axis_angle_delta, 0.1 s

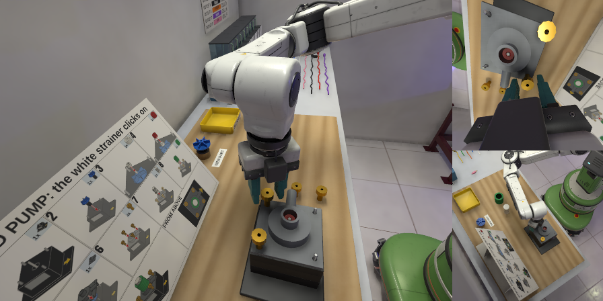R 708 147 138, 0 0 -100, 92 39 0, 39. Base. Camera 691 446 494, 23 -74 -63, -97 -21 -10

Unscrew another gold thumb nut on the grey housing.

position: 0.0 0.0 0.0; rotation: 0.94 -0.16 0.29 0.1; gripper: 1.1
